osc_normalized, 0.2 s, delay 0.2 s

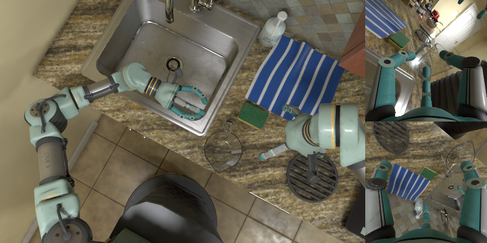R 505 -130 313, 0 0 -100, 0 100 0, 142, tips 0 -82 147, 71 41 147, -71 41 147. L 500 114 139, 5 -98 -17, -27 -17 95, 46, tips 0 40 146, 29 -17 146, -17 -9 147. Camera 318 73 1042, 13 8 -99, 47 -88 -1

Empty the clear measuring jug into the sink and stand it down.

[0.000, 0.000, 0.000, 0.000, 0.000, 0.000, -1.00, 0.000, 0.000, 0.000, 0.000, 0.000, 0.000, 0.000, 0.000, 0.000, 0.000, 0.000, 0.000, 0.000, 0.000, 0.000, 0.36, 0.000, 0.000, 0.000, 0.000, 0.000, 0.000, 0.000, 0.000, 0.000]
